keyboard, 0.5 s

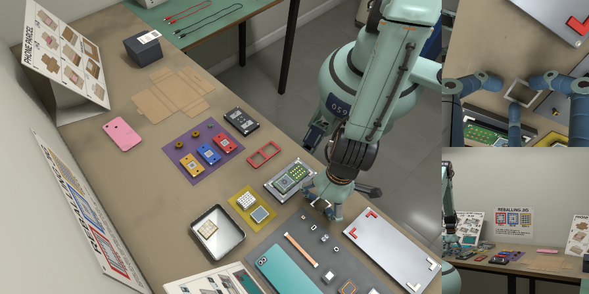R 233 720 319, 0 100 0, -78 0 -63, 39, tips 0 -27 132, 25 13 133, -25 13 133. Base. Camera 1548, -5 81 58, 100 6 0

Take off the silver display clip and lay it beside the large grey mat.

> f6 s1 x15 index -3 0 -1 middle 3 0 -1
